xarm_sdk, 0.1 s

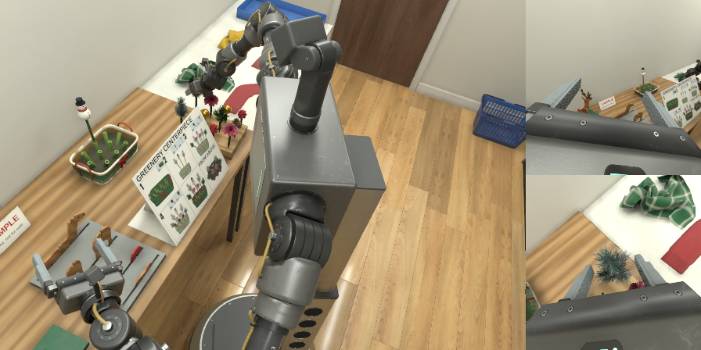R 309 -786 163, 35 -58 -74, -85 -53 1, 74. L 512 245 513, 57 -82 -7, -79 -53 -30, 110. Base. Camera 262 736 1295, -13 -68 -72, -99 5 14
right.set_servo_cartesian([308.6, -785.7, 162.7, 179.5, -42.4, -57.9])
right.set_gripper_position(570)
left.set_servo_cartesian([512.5, 245.4, 513.4, -103.0, -71.9, -132.6])
left.set_gripper_position(850)
base.move(0.0, 0.0, 0.0)

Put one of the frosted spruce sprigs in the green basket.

right.set_servo_cartesian([309.6, -785.3, 163.5, 179.5, -42.3, -57.9])
right.set_gripper_position(415)
left.set_servo_cartesian([512.7, 245.6, 513.2, -102.9, -71.9, -132.7])
